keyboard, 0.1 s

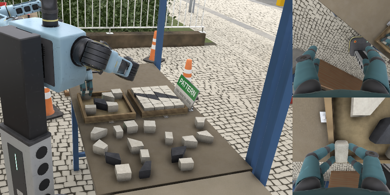R -272 758 1587, 0 100 0, 33 0 -94, 27, tips 19 -21 130, 19 23 131, -19 22 131, -19 -21 131. L -500 557 1769, 0 100 0, 80 0 -60, 112, tips 19 66 131, 19 -66 131, -19 -66 131, -19 66 131. Base. Camera 1646, 3 44 90, 100 -7 0

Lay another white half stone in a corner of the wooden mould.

R> r1 z2 thumb 0 -4 1 index 0 5 1 middle 0 5 1 ring 0 -5 1
